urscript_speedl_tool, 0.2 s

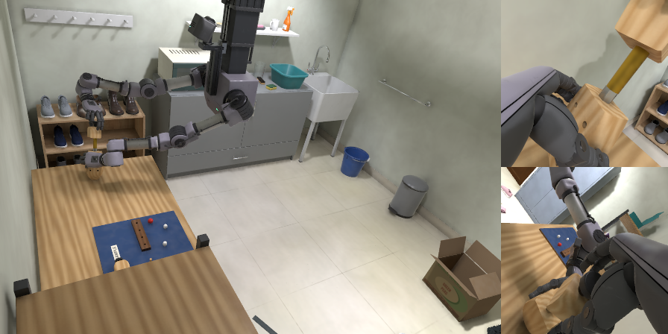R -645 937 1612, 8 91 -42, 71 -34 -62, 72, tips 15 3 124, 24 90 125, 5 90 125, -11 40 66, -27 38 60. L -632 1091 1540, -23 69 69, 97 15 18, 75, tips 16 -1 124, 25 -91 126, 5 -91 125, -15 -92 121, -34 -75 112. Base. Camera 1200, 10 54 84, 98 -18 0

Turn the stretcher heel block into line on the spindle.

speedl(in_tool([0.000, 0.000, -0.097, 0.00, 0.00, 0.00]), a=5) # right
rq_move(63) # right
set_thumb([0.000, 0.000, 0.000]) # right
set_index([0.000, 0.000, 0.000]) # right
set_middle([0.000, 0.000, 0.000]) # right
set_ring([0.000, 0.000, 0.000]) # right
set_little([0.000, 0.000, 0.000]) # right
speedl(in_tool([0.000, 0.000, 0.000, 0.00, 0.00, 0.00]), a=5) # left
rq_move(94) # left
set_thumb([0.000, 0.000, 0.000]) # left
set_index([0.000, 0.000, 0.000]) # left
set_middle([0.000, 0.000, 0.000]) # left
set_ring([0.000, 0.000, 0.000]) # left
set_little([0.000, 0.000, 0.000]) # left
set_base([0.000, 0.000, 0.00])
